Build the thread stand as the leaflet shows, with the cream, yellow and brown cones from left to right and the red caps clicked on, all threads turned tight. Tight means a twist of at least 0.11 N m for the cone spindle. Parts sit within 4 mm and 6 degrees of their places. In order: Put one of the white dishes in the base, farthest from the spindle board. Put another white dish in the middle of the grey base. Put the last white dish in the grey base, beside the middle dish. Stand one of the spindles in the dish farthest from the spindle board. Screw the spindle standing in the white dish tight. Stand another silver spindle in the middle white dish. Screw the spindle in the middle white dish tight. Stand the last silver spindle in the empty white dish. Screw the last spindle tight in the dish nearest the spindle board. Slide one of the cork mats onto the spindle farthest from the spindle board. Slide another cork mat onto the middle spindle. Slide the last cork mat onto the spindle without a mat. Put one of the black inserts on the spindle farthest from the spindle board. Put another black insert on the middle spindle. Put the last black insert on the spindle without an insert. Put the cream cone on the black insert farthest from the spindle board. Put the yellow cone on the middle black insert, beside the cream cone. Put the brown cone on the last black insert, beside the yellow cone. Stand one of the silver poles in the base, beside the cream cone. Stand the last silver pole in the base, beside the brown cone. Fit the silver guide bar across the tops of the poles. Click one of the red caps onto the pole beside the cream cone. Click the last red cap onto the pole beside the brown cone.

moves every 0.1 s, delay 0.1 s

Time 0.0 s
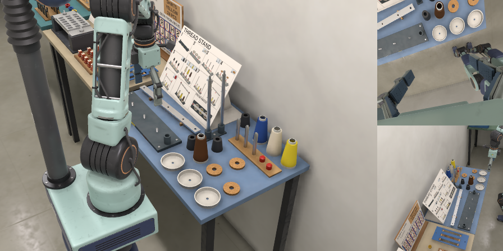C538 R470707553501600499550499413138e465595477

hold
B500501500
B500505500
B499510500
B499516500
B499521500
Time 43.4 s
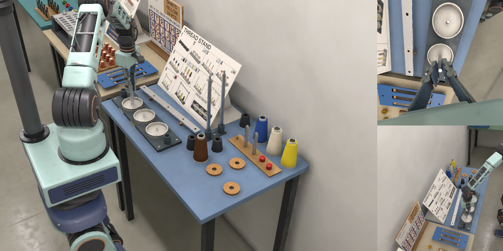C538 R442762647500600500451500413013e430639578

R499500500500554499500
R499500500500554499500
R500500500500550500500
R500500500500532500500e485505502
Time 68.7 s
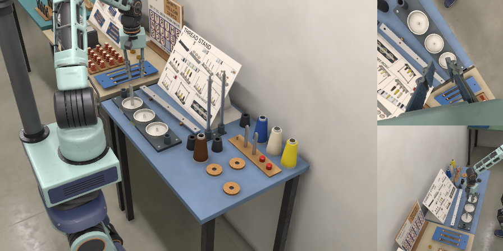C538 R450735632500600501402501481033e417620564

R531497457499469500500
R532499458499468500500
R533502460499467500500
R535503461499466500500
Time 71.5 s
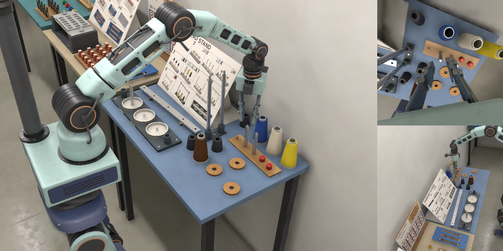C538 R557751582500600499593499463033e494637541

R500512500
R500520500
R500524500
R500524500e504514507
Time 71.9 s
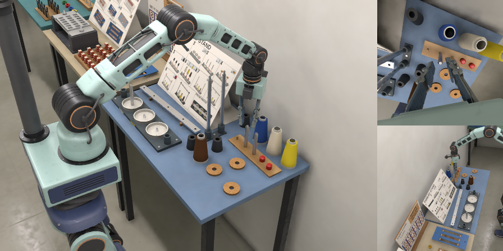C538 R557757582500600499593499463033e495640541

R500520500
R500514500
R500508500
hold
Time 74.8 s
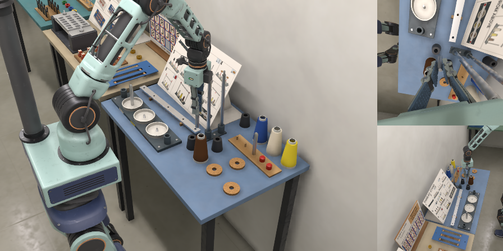C538 R508744585500600499539501592013e477613531

R466510525500456501500
R467511526500457501500
R467511528501456500500
R466510528501456500500
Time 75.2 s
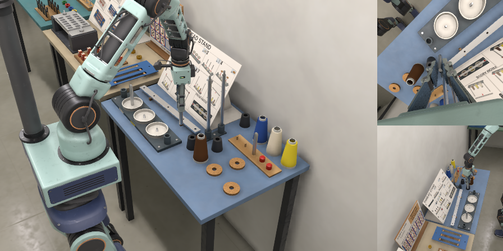C538 R493748596500600499474501597013e478617536

R465509529500457500500
R463509531500457500500e499515524
R461509533501458500500
R460508533501461500500
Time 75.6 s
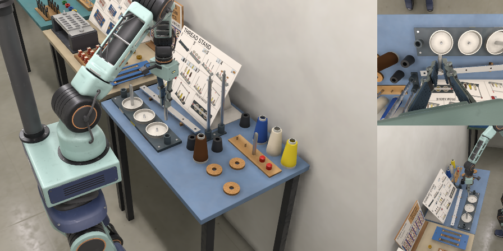C538 R480752607500600499425501566013e479623544

R461506531501466500500
R464505528501472500500
R472504519500480500500
R481502511500489500500
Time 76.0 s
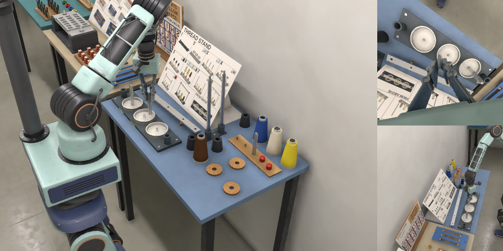C538 R461755622501600500401501512013e476631555

R491500504501496500500
hold
hold
R501500500
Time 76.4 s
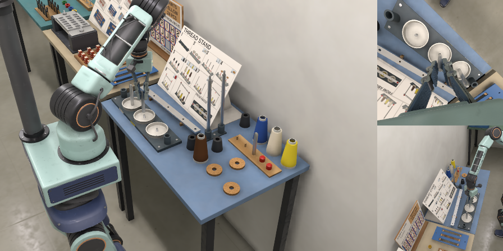C538 R456756625501600500400501501013e474633558

hold
R500503500
R500505499
R500506499499499500500
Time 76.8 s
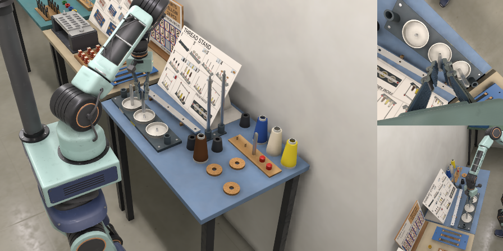C538 R456756625501600500400501502013e475633558

R500505500
R500506501500500500500
R500506500
R500506500
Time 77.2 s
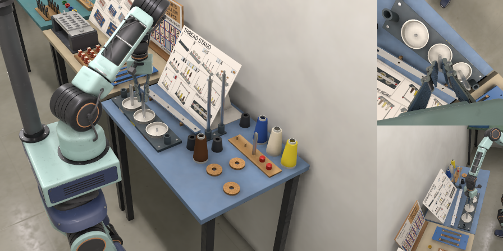C538 R456759625501600499400501501013e475635559

R500505500
R500505500
R500504500
hold
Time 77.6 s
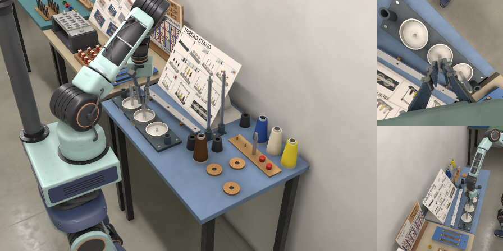C538 R456761625501600499400501501013e475636560

hold
hold
R500501500500523500500
R500501499500545500500
R499501500500553500500
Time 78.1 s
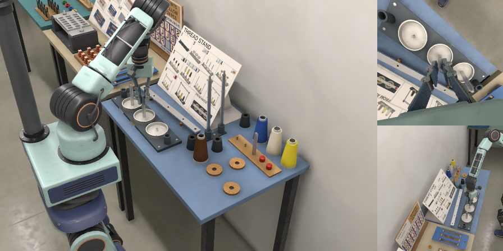C538 R456762625501600500401501515013e474635561

R500501500500554500500
R500501499499554500500
R500501499499554499500
R500501499499554499500
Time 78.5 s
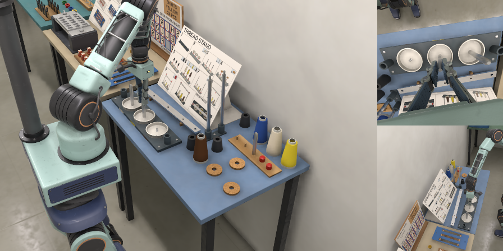C538 R456762625500600500442500581013e467631562

R500501499499555499500
R500501499499555500500
R500501499499554500500
R500501499499553500500
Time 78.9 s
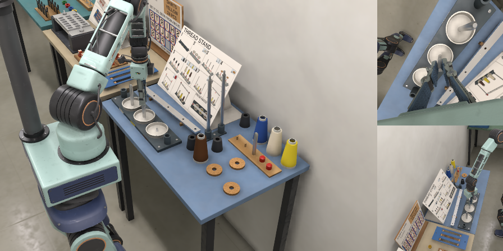C538 R456762625500600500520500598013e459628565

R500501499499553499500
R500501499499554499500
R500501499499554500500
R500501499500554500500
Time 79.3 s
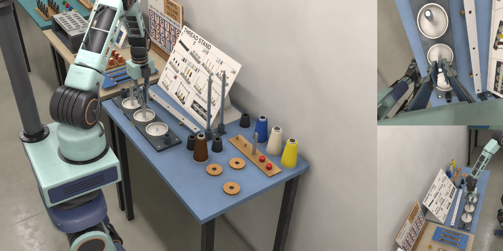C538 R456762625501600500585500552013e450627567

R500501499500555500500
R500501499499554500500e476501506
R500501499499554500500
R499501499499554499500
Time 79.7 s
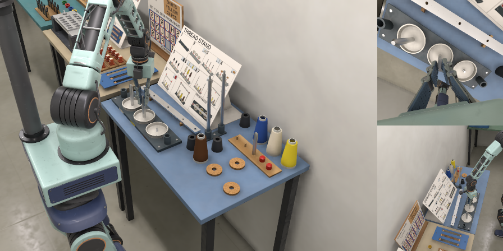C538 R456762625500600500597500474013e442626569

R499501499499553499500
R500501499500554500500
R500501499500554500500
R500501499499553500500
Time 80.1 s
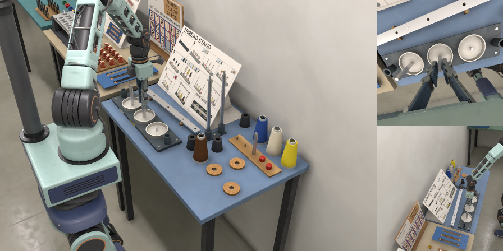C538 R456762625500600500556499417013e433627570

R499501499499554500500
R499501499499554499500
R499501499499554499500
R500500499500554500500
